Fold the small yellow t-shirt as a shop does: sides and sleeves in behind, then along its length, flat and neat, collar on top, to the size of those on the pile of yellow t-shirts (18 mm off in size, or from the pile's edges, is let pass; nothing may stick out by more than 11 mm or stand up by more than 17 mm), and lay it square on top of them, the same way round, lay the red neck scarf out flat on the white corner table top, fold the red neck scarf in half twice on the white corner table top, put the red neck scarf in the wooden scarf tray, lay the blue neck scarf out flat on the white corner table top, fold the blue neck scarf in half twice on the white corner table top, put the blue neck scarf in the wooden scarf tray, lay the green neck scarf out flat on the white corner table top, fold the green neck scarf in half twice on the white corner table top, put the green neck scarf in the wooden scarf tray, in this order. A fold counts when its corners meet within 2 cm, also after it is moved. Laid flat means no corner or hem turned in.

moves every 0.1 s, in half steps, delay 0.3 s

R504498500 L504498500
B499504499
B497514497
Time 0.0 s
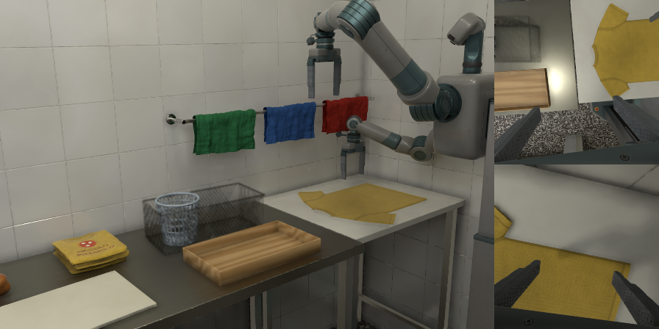C512 R624649844500600500576500565128e700610819 L568536718500600500576500565128e582469633

B494528494
B491542492
B489551491
B488556490
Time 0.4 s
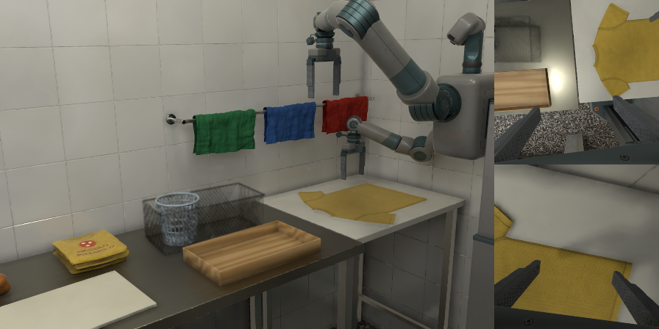C512 R623650843500600500577500564128e700610817 L568536717500600500576500564128e580469632

B488556489
B489552490
B491543491
B493531494
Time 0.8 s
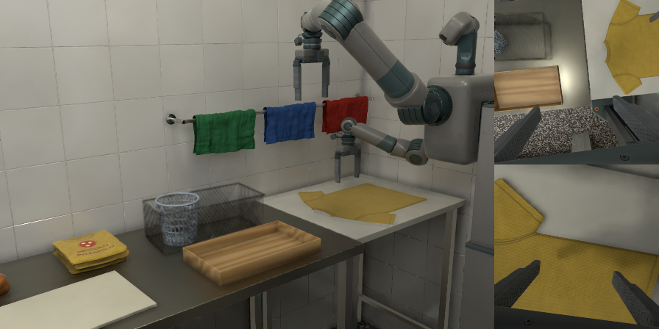C512 R614649828500600500578500562128e690610801 L555536703501600500578499563128e566470619

B496518496
hold
hold
hold
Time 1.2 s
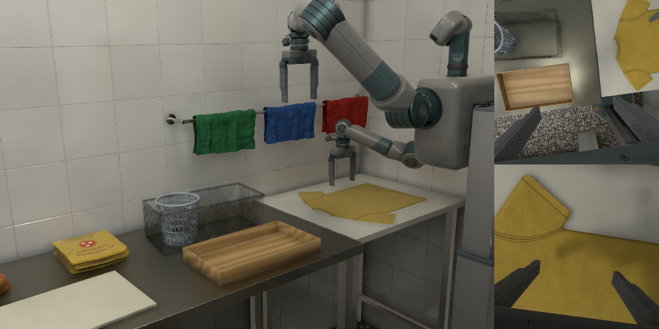C512 R605649815501600500580499560128e681610786 L542536692501600500580499561128e552469608

R500498498
hold
hold
hold
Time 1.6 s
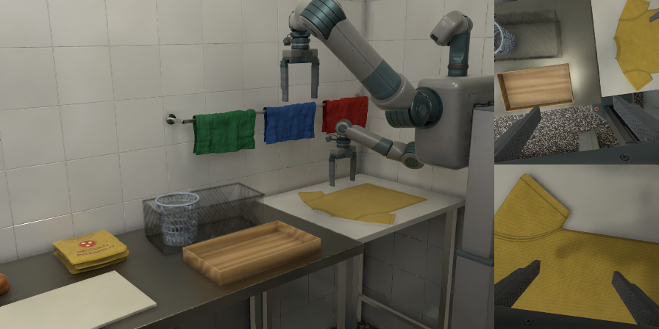C512 R606650816500600500580500560128e681610785 L544536693500600500580500560128e551469607

hold
hold
hold
hold
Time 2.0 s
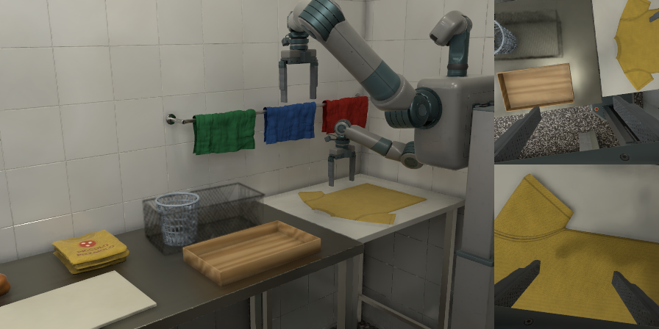C512 R605649815500600500580500560128e680610785 L542536691501600500580499560128e551470606

hold
hold
hold
R504498502
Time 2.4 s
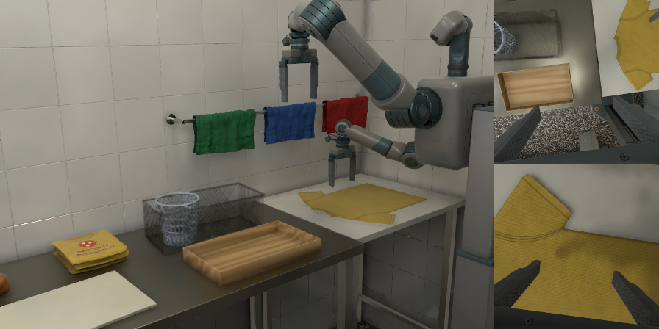C512 R605649815500600500580500560128e680610785 L543536692500600500580500560128e551469607

R506498503500496500500
R509498507500492502500
R511498511500486502500e502500500
R513496517500482502500e502502500
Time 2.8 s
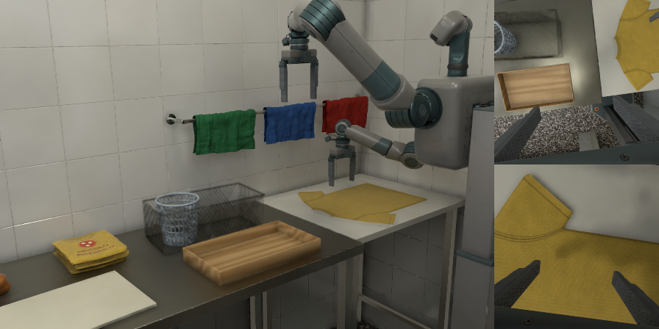C512 R605649815500600500580500560128e680610785 L543536692501600500580499560128e551469607

R518496523500476502500e502502500
R522496528502470502500e506502501
R527498534502464502500e510502503
R529498538502460502500e512504503
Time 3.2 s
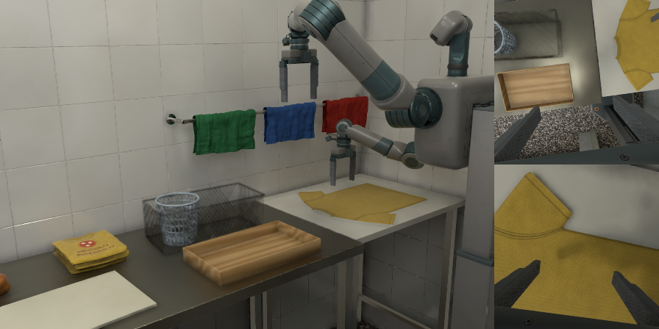C512 R607649817499600500575500566128e681610785 L543536692501600500580500560128e551469607

R533498539502456502500e514504503
R538496543504454504500e516506503
R542496547504450504500e518504502
R544496548504448502500e518504504
